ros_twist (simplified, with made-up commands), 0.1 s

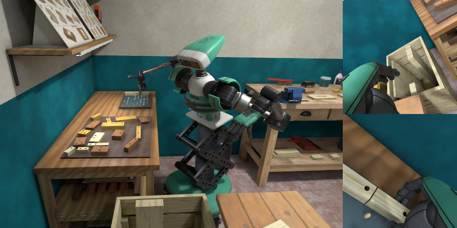R 106 -781 39, -1 1 -100, -49 -87 0, 33, tips 15 23 124, 24 71 125, 7 71 125, -10 42 58, -21 40 53. L 294 494 200, 1 0 -100, -95 31 -2, 96, tips 15 12 123, 21 -106 124, 4 -106 125, -13 -107 122, -28 -104 102. Base. Camera 1024 1011 649, -54 -75 -38, -82 57 3

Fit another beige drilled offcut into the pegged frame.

right_twist: {linear: {x: 0.000, y: 0.000, z: 0.000}, angular: {x: 0.00, y: 0.00, z: 0.00}}
right_gripper: {position: 0.033}
right_thumb: {thumb_x: 0.000, thumb_y: 0.000, thumb_z: 0.000}
right_index: {index_x: 0.000, index_y: 0.000, index_z: 0.000}
right_middle: {middle_x: 0.000, middle_y: 0.000, middle_z: 0.000}
right_ring: {ring_x: 0.000, ring_y: -0.005, ring_z: 0.022}
right_little: {little_x: 0.000, little_y: 0.000, little_z: 0.000}
left_twist: {linear: {x: 0.000, y: 0.000, z: 0.000}, angular: {x: 0.00, y: 0.00, z: 0.00}}
left_gripper: {position: 0.096}
left_thumb: {thumb_x: 0.000, thumb_y: 0.000, thumb_z: 0.000}
left_index: {index_x: 0.000, index_y: 0.000, index_z: 0.000}
left_middle: {middle_x: 0.000, middle_y: 0.000, middle_z: 0.000}
left_ring: {ring_x: 0.000, ring_y: 0.000, ring_z: 0.000}
left_little: {little_x: 0.000, little_y: 0.000, little_z: 0.000}
cmd_vel: {linear: {x: 0.000, y: 0.000}, angular: {z: 0.00}}
